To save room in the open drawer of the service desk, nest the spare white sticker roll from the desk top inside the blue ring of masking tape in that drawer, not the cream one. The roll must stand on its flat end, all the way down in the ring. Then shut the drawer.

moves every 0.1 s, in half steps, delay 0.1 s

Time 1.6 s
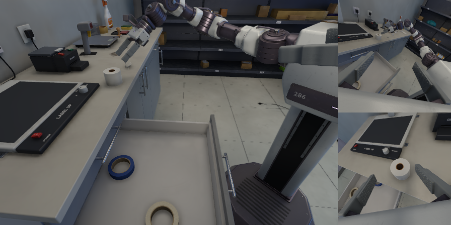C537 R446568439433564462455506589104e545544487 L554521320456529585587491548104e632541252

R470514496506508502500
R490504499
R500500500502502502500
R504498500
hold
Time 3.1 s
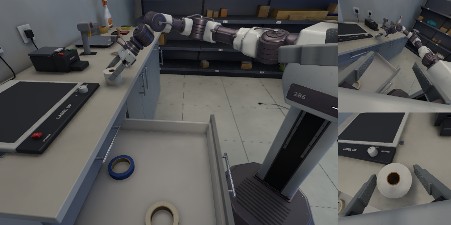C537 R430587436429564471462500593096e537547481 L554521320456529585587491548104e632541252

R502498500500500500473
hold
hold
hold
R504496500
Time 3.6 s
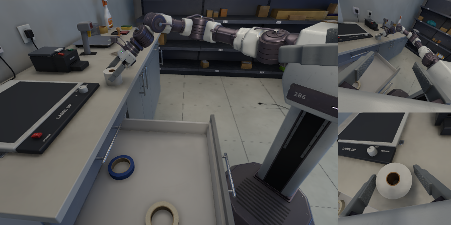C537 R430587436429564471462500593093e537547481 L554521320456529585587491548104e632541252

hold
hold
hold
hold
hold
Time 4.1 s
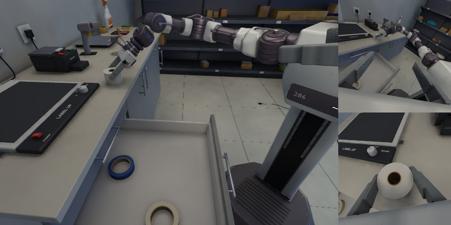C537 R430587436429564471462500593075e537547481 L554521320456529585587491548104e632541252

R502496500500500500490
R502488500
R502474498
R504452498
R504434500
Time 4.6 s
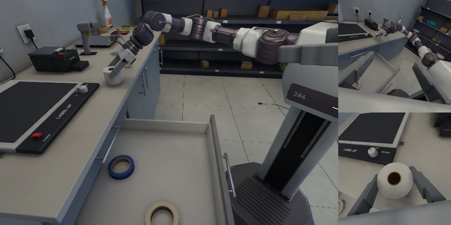C537 R430585436429564471462500593074e536547481 L554521320456529585587491548104e632541252

R504426500
R504424498
R504436498
R504454498
R502474498
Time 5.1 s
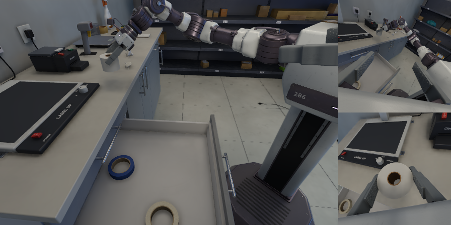C537 R430570436429564471462500593074e532547477 L554521320456529585587491548104e632541252

R502486500
hold
hold
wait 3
R506494498
hold
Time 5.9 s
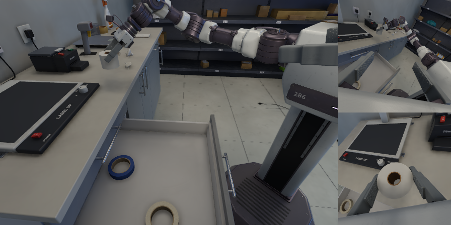C537 R430567436429564471462500593074e531546475 L554521320456529585587491548104e632541252

hold
hold
hold
R505498490
R506500468
R509504434e487496485 Le498500504
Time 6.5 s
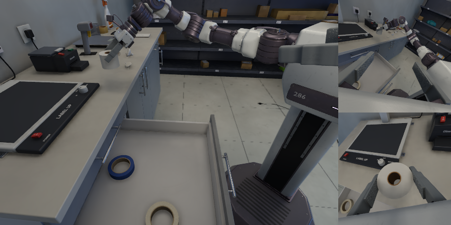C537 R430567435429564471462500593074e531546475 L554521320456529585587491548104e632541252

R514508399500498500500e478494472
R524508369500496500500e473492464
R536508348500494500500e464488451
R549504335e457478439
R563502334500496500500e457466431
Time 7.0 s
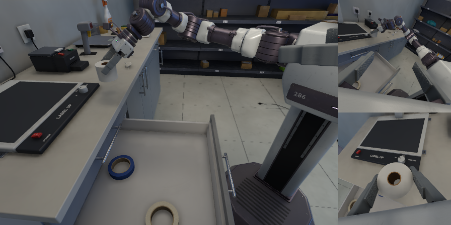C537 R435570407430564470460500592074e526545469 L554521320456529585587491548104e632541252

R574500343e461456429
R579498360e467446427
R581496384e474438426
R579498408500502498500e483434433
R571498433500504498500e490438441
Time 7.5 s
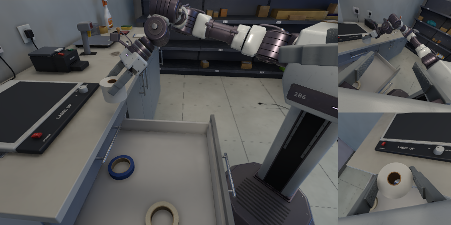C537 R450570375430564469459500591074e517534453 L554521320457529585587491548104e632541252

R560500452e498442452
R546500471500504500500e501454464
R533498484e502468476
R521498494e501480484
hold
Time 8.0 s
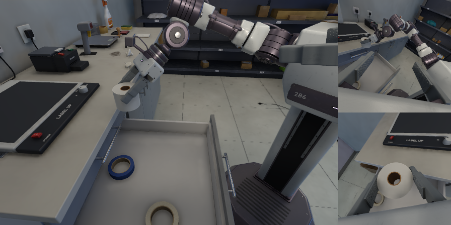C537 R463571364429565471462500593074e517522443 L554521320456529585587491548104e632541252

hold
hold
R502512500500506500500e497496486
R500532502498514502500e494492471
R498560502498524504500e486498449
R498582504498530504500e484494427
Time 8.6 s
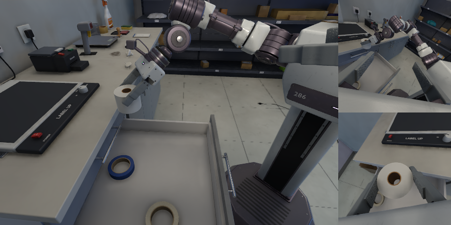C537 R464573364429565473464500593074e517520441 L554521320456529585587491548104e632541252

R498600506500536504500e480500400
R496606506500538504500e479510384
R498610506500540504500e480526368
R497612508500540506500e487534361
R499610508500540506500e492554363
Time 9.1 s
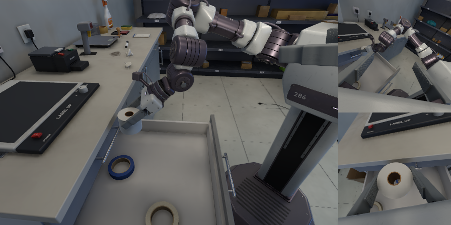C537 R462597365422562495494500600074e512521418 L554521320456529585587491548104e632541252

R499610508500540506500e498574371
R499610508500540506500
R495608508500538506500
R487602507500532506500
R475594506500522504500
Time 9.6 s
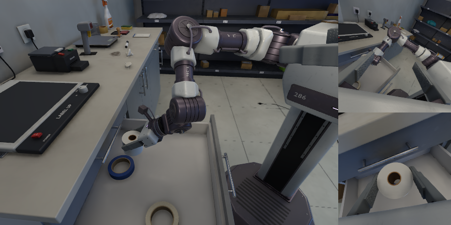C537 R460624366421558521526501596074e512539390 L554521319456529585587491548104e632541252

R463582507500512506500
R453572508500504506500
R445558508e504572506
R441542506500498502500e501562516
R447520506500500502500e498548522
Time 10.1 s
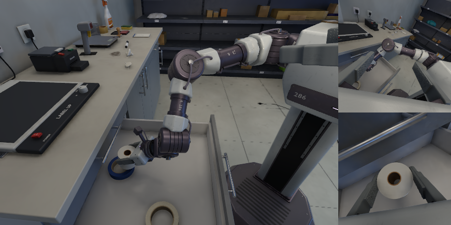C537 R451645368422555530537502593074e514558382 L554521319456529585587491548104e632541252

R461506507e499530516
R478496504e499516510
hold
R500496502
hold
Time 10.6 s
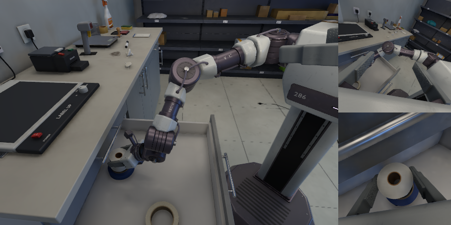C537 R443648368421554530537502593074e514564386 L554521319456529585587491548104e632541252

hold
hold
hold
R502496502
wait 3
R504498502
R504502504502498502500
R504506504e502518504
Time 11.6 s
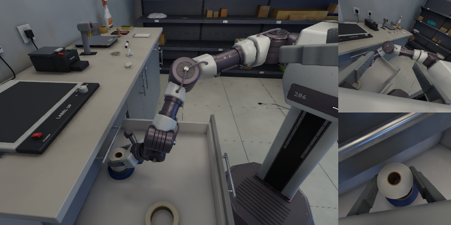C537 R442648369421554530537502593074e513564387 L554521319456529585587491548104e632541252

R504508504e502520506
R504506502e502516504
R504504500
R506504500
R506502500500498500500
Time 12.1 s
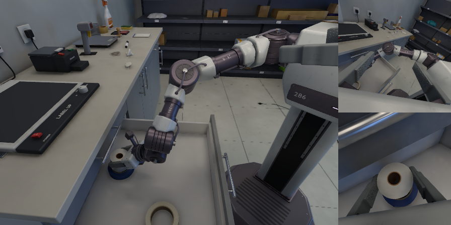C537 R443650369421553530536502593074e513567388 L554521320456529585587491548104e632541252

R508500499500494500500
R508498499500492498500
R506500498500490494500e492498523
R504502498501488492500
R502502500499484490500
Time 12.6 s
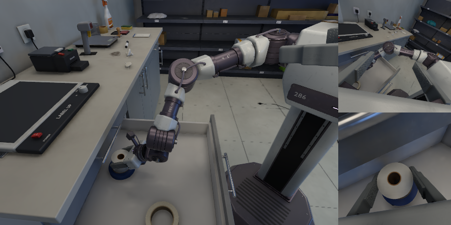C537 R444651369420555526532501595074e512567391 L554521319456529585587491548104e632541252

R502500498499484490500
R502500500499484490500
R502502498499484490500e491490537
R502502498499484492500
R500500498499484492500e495498536
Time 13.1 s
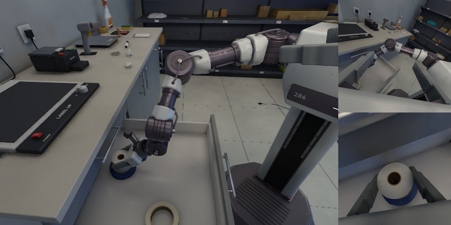C537 R444653368423561516519499598074e510563400 L554521319456529585587491548104e632541252

R502502498498486496500
R502502498498488498500e498506528
R504504500500490500500
R504506500500492500500e501514518
R502508500
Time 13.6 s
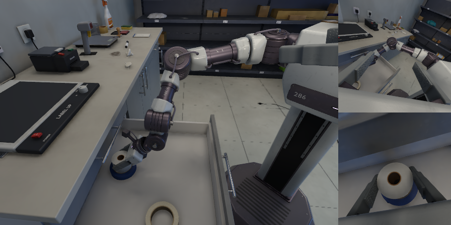C537 R444654368424564507508500600074e509562408 L554521320456529585587491548104e632541252

R502510500
R502510500500498500500
R504508500
R504508500
R502508500
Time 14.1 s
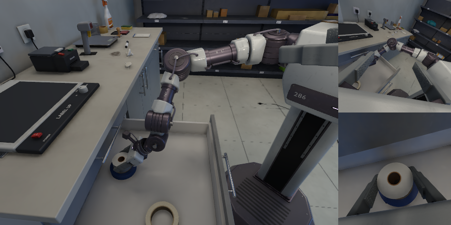C537 R444657368424565505506499600074e509564409 L554521319456529585587491548104e632541252

R502506500
hold
hold
R502500500500500500513
hold
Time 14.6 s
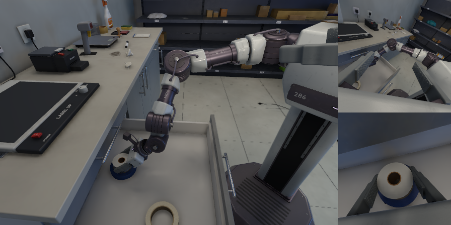C537 R444658368424564504506500600074e509566409 L554521320456529585587491548104e632541252

hold
hold
hold
hold
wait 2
R518484499
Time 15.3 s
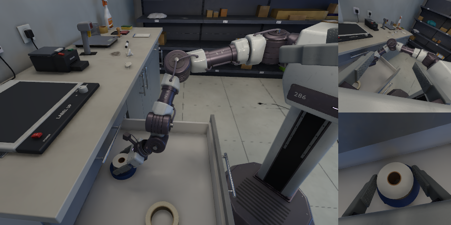C537 R444659368424564505506500600088e509566409 L554521320456529585587491548104e632541252

R532468498
R546444498
R550422498
R544402497
R538394499500502498491e495450508
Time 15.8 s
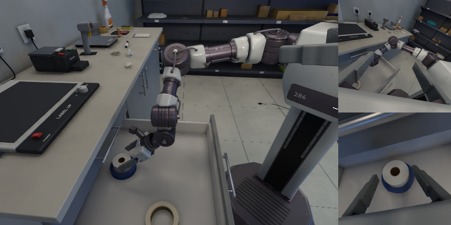C537 R452647367424564504505500600088e508561412 L554521320456529585587491548104e632541252

R559414494501502492500e495448490
R589442491499500486483e496444470
R615476489499500482500e502442444
R625496490502502480489e508442424
R629502488502502478500e515436413
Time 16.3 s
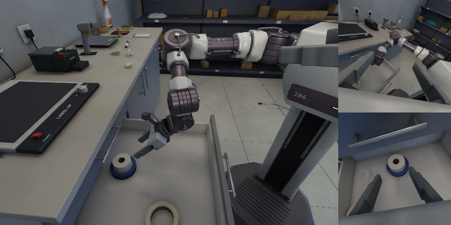C537 R468633365429570503505501600070e508548410 L554521320456529585587491548104e632541252

R631506488502502478486e521436409
R629508492502502478500e529436408
R629506492500502478486e537436405
R631508490500502478500e539456409
R631506490500502478486e538470419
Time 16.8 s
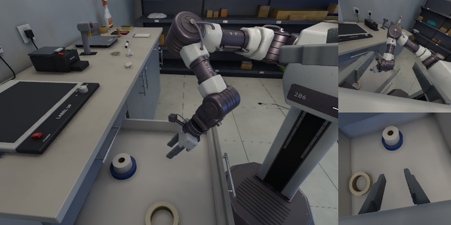C537 R498634362441581503505500600047e513533389 L554521319457529585587491548104e632541252

R631508490500502478500e538484425
R631506490500500478485
R631508490500500478500
R631506488500500478486e546500429
R633508488500502478500e560486420
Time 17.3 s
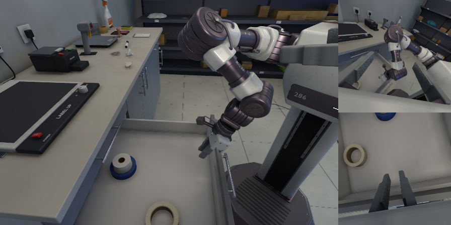C537 R528636360456590502506500600023e523529371 L554521319456529585587491548104e632541252

R633508488500502478489e566484421
R631512490500500478500
R625520492500500480490
R605544494499500482500
R579568494499500486500
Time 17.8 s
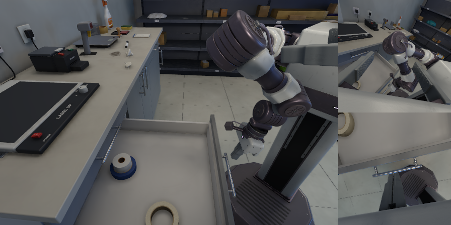C537 R561639356473596502506500600000e538528352 L554521319456529585587491548104e632541252

R546588498
R520596500
R502594502
R490580503
R477552506e457562539
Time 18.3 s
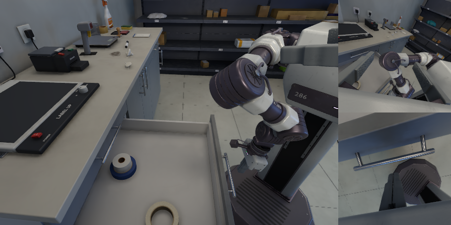C537 R569661355477597502506499600000e542551345 L554521319456529585587491548104e632541252

R465522505e446534550
R455504507e450506550
R447500506500500504500
R427498508499500510500
R405500509501502514500
